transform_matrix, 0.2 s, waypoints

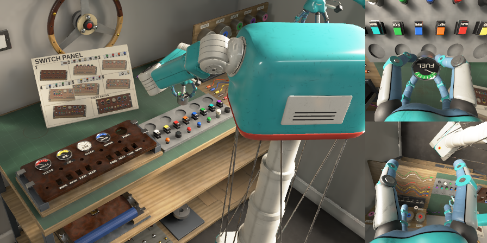R 387 -159 474, 0 0 -100, 0 100 0, 126, tips 0 -73 123, 72 0 123, 0 72 123, -72 0 123. L 459 311 113, 1 0 -100, -98 17 -1, 51, tips 0 32 123, 33 0 123, 0 -33 123, -32 0 123. Base. Camera -996 509 1111, 78 -11 -62, -9 -99 6
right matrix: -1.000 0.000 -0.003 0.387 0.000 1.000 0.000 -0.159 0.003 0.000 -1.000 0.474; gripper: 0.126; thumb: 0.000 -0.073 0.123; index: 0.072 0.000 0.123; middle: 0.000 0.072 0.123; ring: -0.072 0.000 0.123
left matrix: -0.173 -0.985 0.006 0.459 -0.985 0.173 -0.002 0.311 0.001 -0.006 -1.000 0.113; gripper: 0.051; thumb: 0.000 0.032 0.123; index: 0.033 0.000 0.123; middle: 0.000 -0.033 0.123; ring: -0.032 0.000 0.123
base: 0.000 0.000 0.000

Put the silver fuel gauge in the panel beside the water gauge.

right matrix: -1.000 0.000 -0.001 0.387 0.000 1.000 0.000 -0.160 0.001 0.000 -1.000 0.474
left matrix: -0.172 -0.985 0.004 0.429 -0.985 0.172 -0.002 0.351 0.002 -0.005 -1.000 0.118; gripper: 0.037; thumb: 0.000 0.013 0.116; index: 0.005 0.000 0.112; middle: 0.000 -0.005 0.112; ring: -0.005 0.000 0.112
